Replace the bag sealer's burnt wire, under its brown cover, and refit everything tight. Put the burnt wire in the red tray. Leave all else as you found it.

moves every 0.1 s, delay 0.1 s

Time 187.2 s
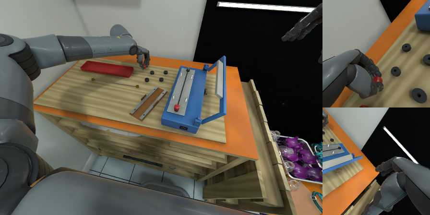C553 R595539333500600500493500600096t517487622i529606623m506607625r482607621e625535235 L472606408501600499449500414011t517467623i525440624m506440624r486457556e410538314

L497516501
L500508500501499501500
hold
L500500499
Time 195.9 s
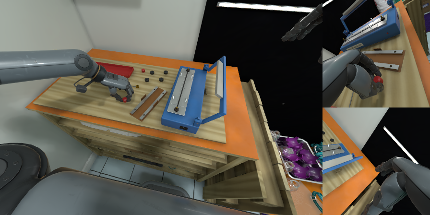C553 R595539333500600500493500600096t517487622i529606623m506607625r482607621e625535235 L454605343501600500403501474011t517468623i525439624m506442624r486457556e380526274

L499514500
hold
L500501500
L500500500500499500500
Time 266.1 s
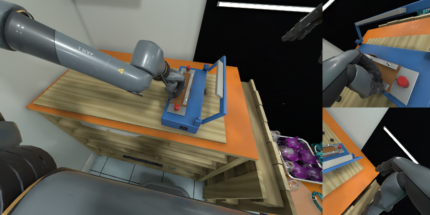C553 R595538333500600500493500600096t517487622i529606623m506607625r482607621e625535236 L511591337500600500417500444015t517468624i525437625m506436624r486457557e410506302

L498500501499527500500
L499500501500528500500e500510507
L499500501500529500500e492528513
L499500501500528500500e492535515
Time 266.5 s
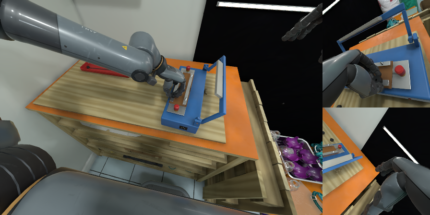C553 R595539333500600500493500600096t517487622i529606623m506607625r482607621e625535236 L510591337500600500402500482015t517468624i525437625m506436624r486457557e409510305

L499500501500532500500e498538518
L499500501500542500500
L499500502500549500500
L499500502500553500500
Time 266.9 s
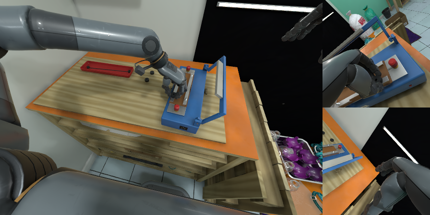C553 R595539333500600500493500600096t517487622i529606623m506607625r482607621e625535236 L510591338500600500407500537015t517468624i525437625m506436624r486457557e412525314

L500500502500554501500e541518523
L500500502500554501500
L501500501500554501500e548510516
L501500501501551501500e545505511
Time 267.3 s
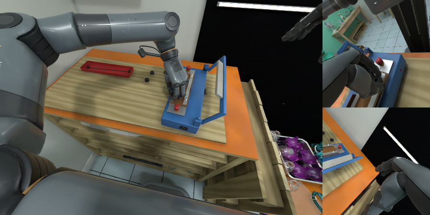C553 R595539333500600500493500600096t517487622i529606623m506607625r482607621e625535235 L510591338501600499463501593015t517468624i525437625m506436624r486457557e430532322

L501500501501542501500e536497505
L500499500501523501500
hold
L500500500
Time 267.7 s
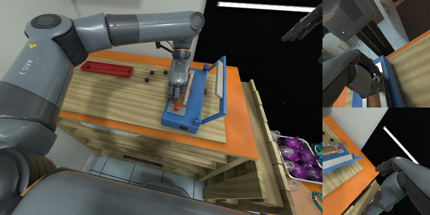C553 R595539333500600500493500600096t517487622i529606623m506607625r482607621e625535235 L510591338501600499511501599015t517468624i525437625m506436624r486457557e439532324

hold
L500499500t502484495i499509497m500508497
L501499499t500496499i500502499m500502499
L501499499500499500500t500501500i500499500m500499500
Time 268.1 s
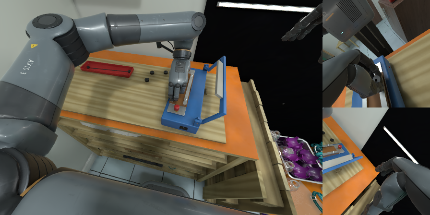C553 R595539333500600500493500600096t517487622i529606623m506607625r482607621e625535235 L510591338500600500511500599015t517469624i525437625m506436624r486457557e440532324

Lt500501500i500499500m500498500
L500499499500493500500t500501500i500498500m500498500
L500499499500478500500t500502500i500498500m500498500
L500499499500462500500t500505499i500495500m500496500r500501502e470494494
